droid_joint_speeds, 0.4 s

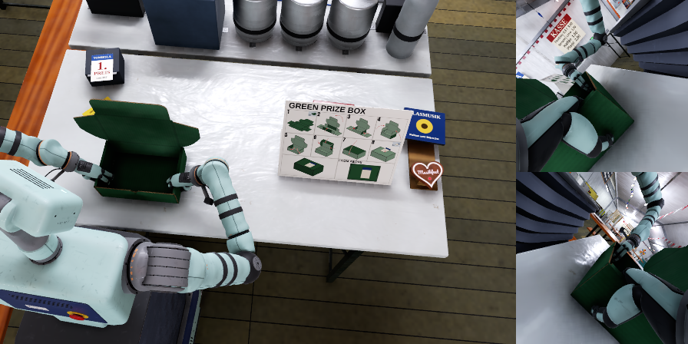R joints 17 36 -16 111 108 -96 -30, 373 -145 796, 0 20 -98, -3 98 20, 10, tips 11 30 102, 14 52 103, 3 53 104. L joints 87 62 -116 118 -25 6 85, 360 102 797, 1 -19 -98, -4 98 -19, 10, tips 13 -29 102, 19 -51 104, 3 -52 103. Torso joints 226. Base. Camera -100 -455 2111, 40 5 -91, 16 -99 2

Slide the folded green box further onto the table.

[0.00, 0.00, 0.00, 0.00, 0.00, 0.00, 0.00, 0.27, 0.004, -0.069, 0.006, 0.007, 0.062, 0.006, -0.001, 0.054, 0.004, 0.00, 0.00, 0.00, 0.00, 0.00, 0.00, 0.00, 0.28, 0.000, 0.067, 0.007, -0.002, -0.060, 0.002, 0.000, -0.058, 0.005, 0.000, 0.000, 0.000, 0.000]
